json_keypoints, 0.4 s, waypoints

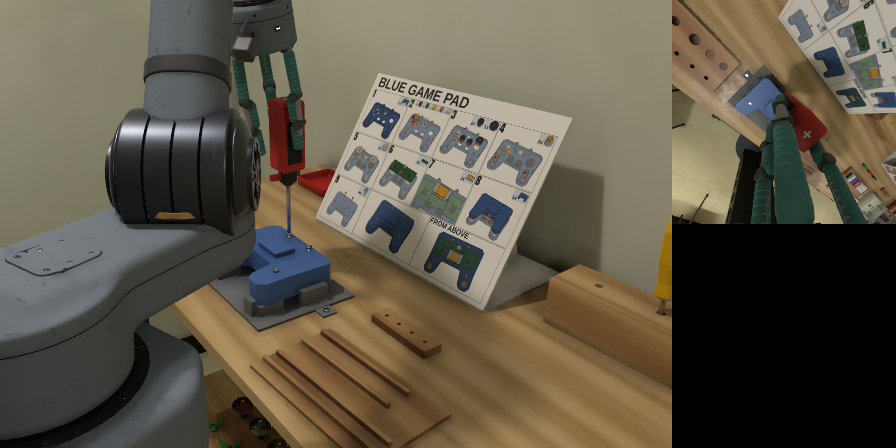R 577 215 222, 16 -3 -99, 94 -31 16, 49. Base. Camera -113 -379 486, 75 53 -41, 58 -82 0
{"arm": {"points": [557.7, 219.0, 340.7, 544.8, 226.0, 216.7, 609.7, 204.7, 228.1]}, "base": [0.0, 0.0, 0.000]}

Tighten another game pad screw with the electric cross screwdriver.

{"arm": {"points": [559.5, 218.7, 333.3, 563.5, 219.9, 212.5, 591.4, 210.7, 216.9]}, "base": [0.0, 0.1, 0.000]}
